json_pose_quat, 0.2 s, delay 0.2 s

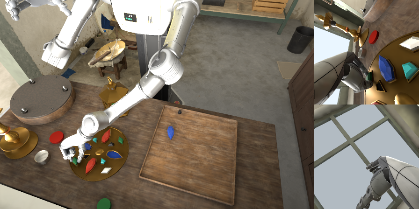R 594 -78 590, 73 67 -13, 67 -69 28, 104, tips 9 -10 133, 25 112 135, 7 113 135, -11 113 131. L 775 -100 21, 47 5 -88, -20 98 -6, 8, tips 16 -33 134, 17 -65 136, 7 -49 68, -11 -46 61. Base. Camera 995 356 806, -60 -19 -77, -28 96 -2
{"right": {"position": [0.594, -0.078, 0.590], "rotation": [0.149, -0.657, -0.367, -0.642], "gripper": 0.104, "thumb": [0.009, -0.010, 0.133], "index": [0.025, 0.112, 0.135], "middle": [0.007, 0.113, 0.135], "ring": [-0.011, 0.113, 0.131]}, "left": {"position": [0.775, -0.100, 0.021], "rotation": [0.244, -0.105, 0.964, -0.002], "gripper": 0.008, "thumb": [0.016, -0.033, 0.134], "index": [0.017, -0.065, 0.136], "middle": [0.007, -0.049, 0.068], "ring": [-0.011, -0.046, 0.061]}, "base": [0.000, 0.000, 0.000]}

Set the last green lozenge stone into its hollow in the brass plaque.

{"left": {"position": [0.776, -0.100, 0.021], "gripper": 0.006, "index": [0.017, -0.066, 0.136]}}
